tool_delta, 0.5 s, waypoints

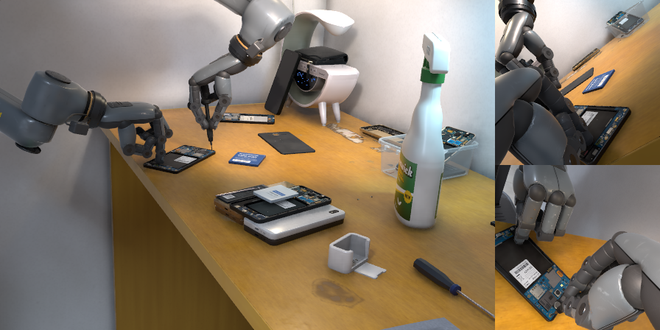R -59 314 1161, 1 100 0, -97 1 25, 0, tips 19 40 122, 24 54 124, 6 55 124, -14 43 56. L -142 361 1090, 43 88 22, -77 48 -41, 0, tips 23 -44 81, 23 -40 120, 6 -44 75, -13 -40 67. Base. Camera 377, 1 32 95, 100 -4 0

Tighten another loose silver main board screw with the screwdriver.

R498496503499500602500t501522490i499489495m500486492r500500500 L498503506499499500500t500500499i500503499m500500501r500500500 B500500500
